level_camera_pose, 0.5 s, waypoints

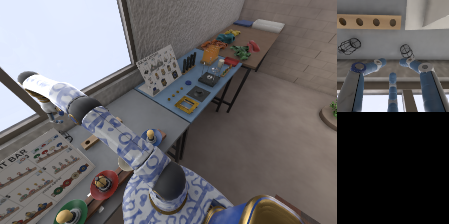R -570 572 458, -10 99 6, -92 -7 -37, 36, tips 0 -26 147, 22 13 146, -23 13 147. Base. Camera 1602, 0 76 65, 100 0 0
R357643364490599506408493463036t500500500i500500500m500500500 B500500500

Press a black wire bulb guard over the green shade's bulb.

B542576500
